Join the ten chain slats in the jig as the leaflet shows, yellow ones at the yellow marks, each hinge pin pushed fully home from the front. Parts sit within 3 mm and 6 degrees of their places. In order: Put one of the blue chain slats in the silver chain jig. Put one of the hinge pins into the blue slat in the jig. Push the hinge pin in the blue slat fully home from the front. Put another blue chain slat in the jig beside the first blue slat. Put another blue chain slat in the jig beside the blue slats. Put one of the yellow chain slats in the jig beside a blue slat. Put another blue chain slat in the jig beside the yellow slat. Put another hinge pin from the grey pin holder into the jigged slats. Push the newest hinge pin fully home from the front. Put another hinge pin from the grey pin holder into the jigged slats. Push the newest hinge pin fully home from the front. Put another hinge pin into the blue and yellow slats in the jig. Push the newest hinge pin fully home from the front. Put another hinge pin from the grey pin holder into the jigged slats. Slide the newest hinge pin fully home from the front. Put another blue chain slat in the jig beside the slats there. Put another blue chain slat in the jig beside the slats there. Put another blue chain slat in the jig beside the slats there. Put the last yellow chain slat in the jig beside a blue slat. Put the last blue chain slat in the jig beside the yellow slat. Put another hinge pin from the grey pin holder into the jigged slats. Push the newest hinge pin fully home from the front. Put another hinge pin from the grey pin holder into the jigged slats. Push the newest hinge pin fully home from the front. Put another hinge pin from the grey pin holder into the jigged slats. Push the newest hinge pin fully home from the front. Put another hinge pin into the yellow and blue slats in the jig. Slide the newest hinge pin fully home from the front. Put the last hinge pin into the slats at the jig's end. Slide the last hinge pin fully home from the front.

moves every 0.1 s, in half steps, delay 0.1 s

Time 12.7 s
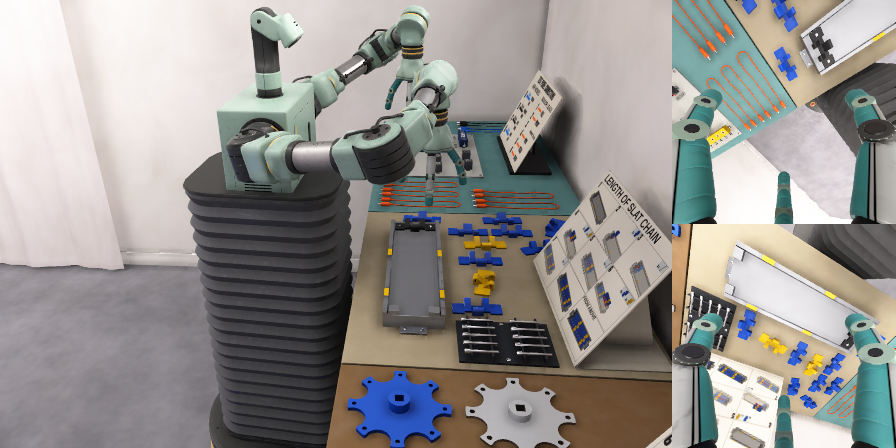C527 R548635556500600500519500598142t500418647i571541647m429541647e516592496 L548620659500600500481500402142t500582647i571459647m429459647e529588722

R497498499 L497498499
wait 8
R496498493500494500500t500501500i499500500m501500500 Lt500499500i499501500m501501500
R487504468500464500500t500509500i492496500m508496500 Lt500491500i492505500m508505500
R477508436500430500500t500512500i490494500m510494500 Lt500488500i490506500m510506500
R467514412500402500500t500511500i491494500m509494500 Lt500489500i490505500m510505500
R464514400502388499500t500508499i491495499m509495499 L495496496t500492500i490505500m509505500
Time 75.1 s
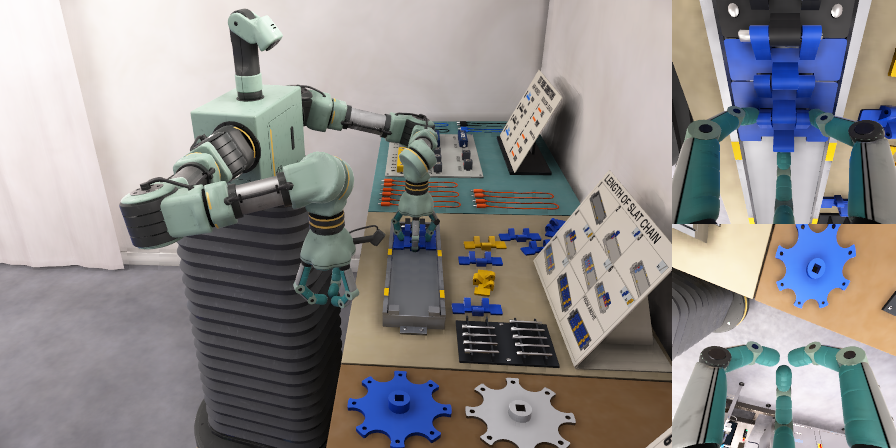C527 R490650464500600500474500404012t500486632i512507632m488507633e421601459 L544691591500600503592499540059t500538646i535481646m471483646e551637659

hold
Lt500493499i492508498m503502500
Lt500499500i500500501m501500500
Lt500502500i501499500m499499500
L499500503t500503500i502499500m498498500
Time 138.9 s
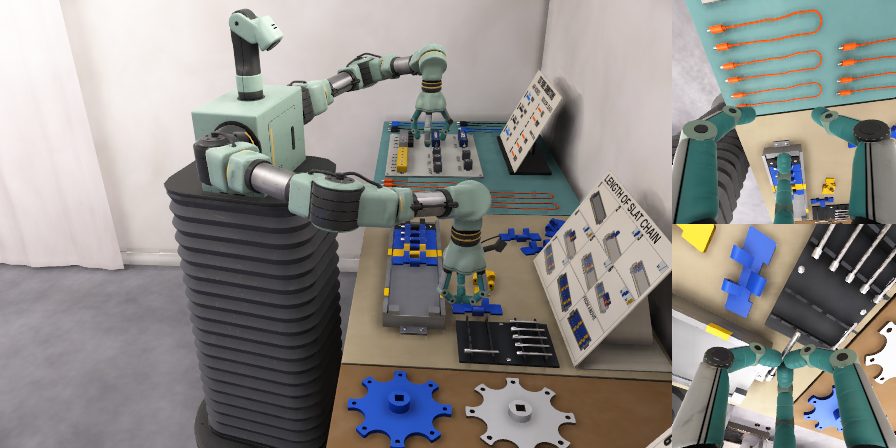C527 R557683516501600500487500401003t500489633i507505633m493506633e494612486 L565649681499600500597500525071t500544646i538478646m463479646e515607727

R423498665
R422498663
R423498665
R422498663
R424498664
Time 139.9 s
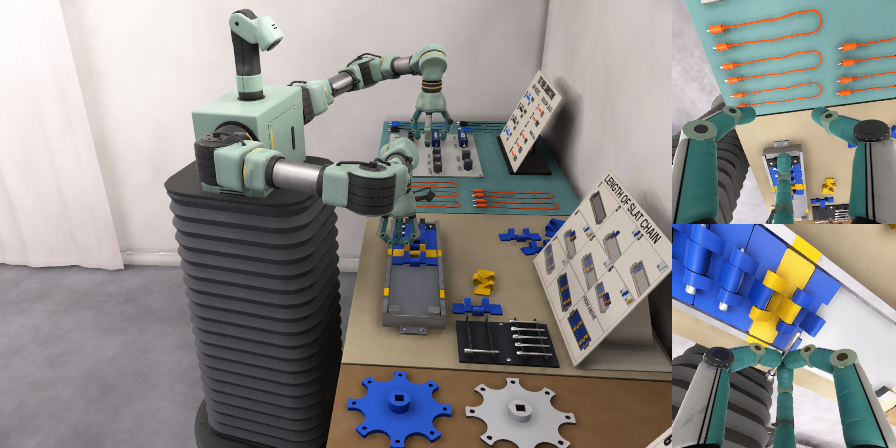C527 R529684580500600499488499401003t500489633i507505633m493505633e512618514 L565650681500600500597500525071t500544646i538478646m463479646e515607727

R480554536
R490540513
hold
hold
R497500499
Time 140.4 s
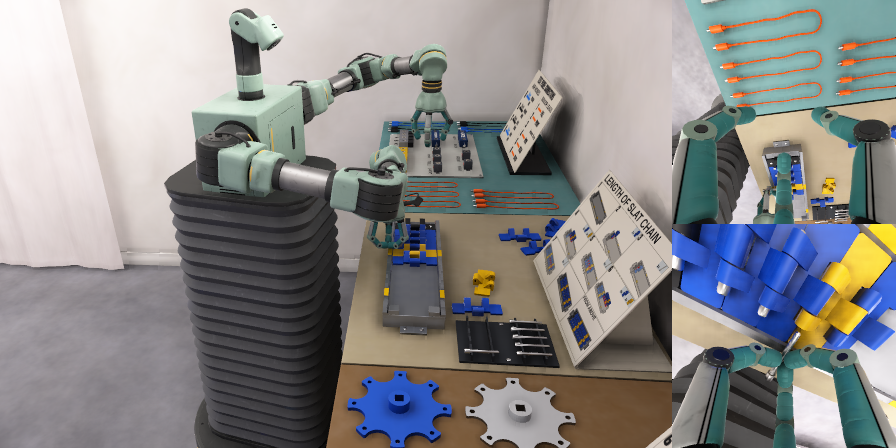C527 R526693587500600500488500401003t500489633i507505633m493505633e513624519 L565649681499600500597500525071t500544646i538478646m463479646e515607727

hold
hold
hold
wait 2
R499498498
hold
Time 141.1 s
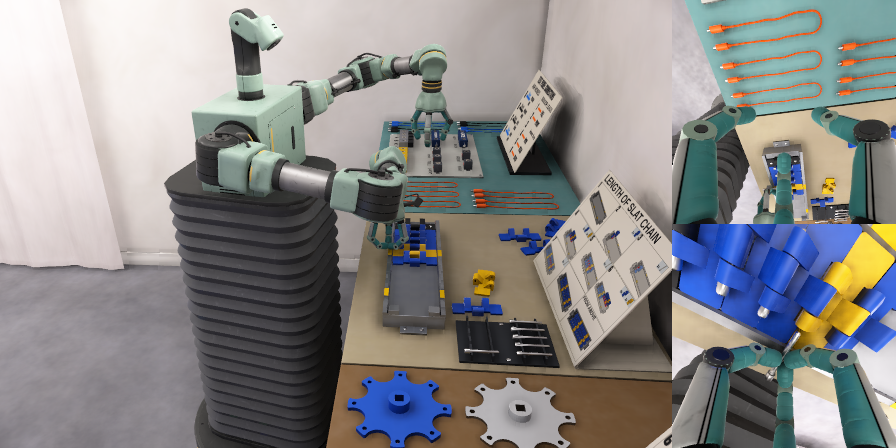C527 R526693587500600500488500401003t500489633i507505633m493505633e513624519 L565649681500600500597500525071t500544646i538478646m463479646e515607727

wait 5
R499498498
R502498499500502500500
R503498498
R503498498
R503498498
R503498498
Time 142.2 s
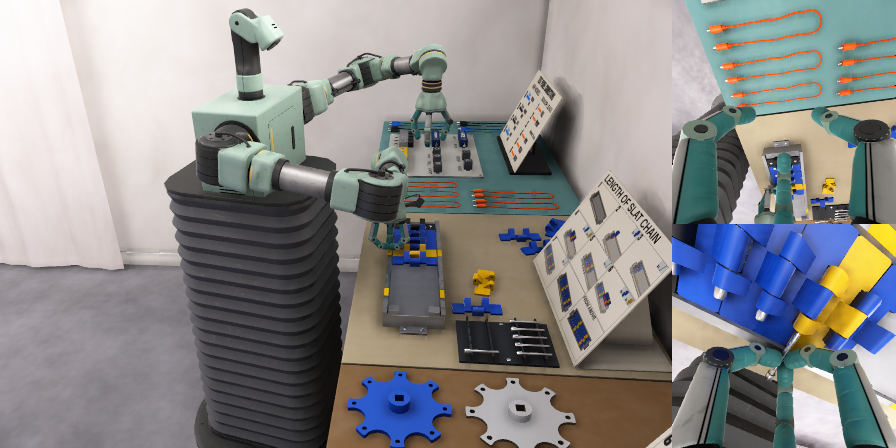C527 R527693587500600500487500401003t500489633i507505633m493505633e513624519 L565649681500600500597500525071t500544646i538478646m463479646e515607727

R503498498
R503498498
R506498499
R508498498
R511496498
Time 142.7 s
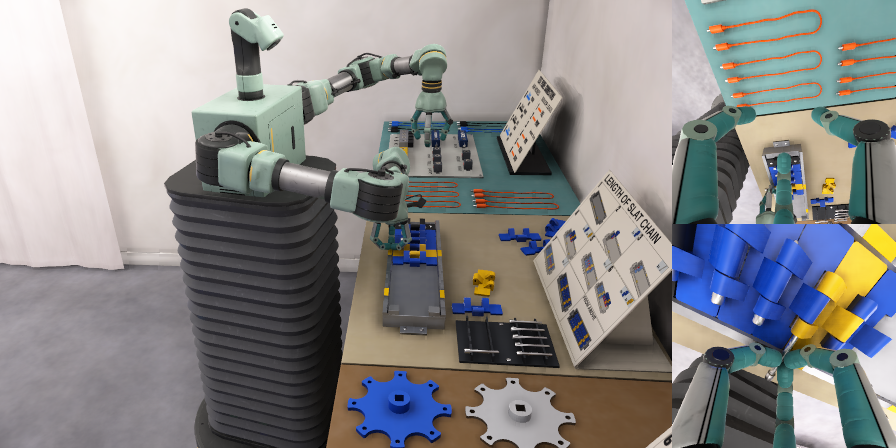C527 R528693587500600500487500401003t500489633i507505633m493506633e514624519 L565649681500600500597500525071t500544646i538478646m463479646e515607727

R511496498
R512496497
R512498497
R512498497
R511498498
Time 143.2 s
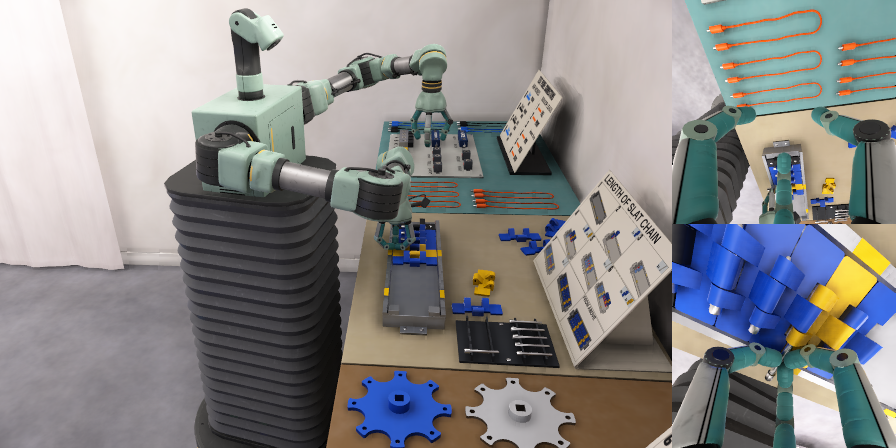C527 R531693586500600500487500401003t500489633i507505633m493506633e514624519 L565649681500600500597500525071t500544646i538478646m463479646e515607727

R509498499
hold
hold
Rt500503498i497497497m502497497
hold
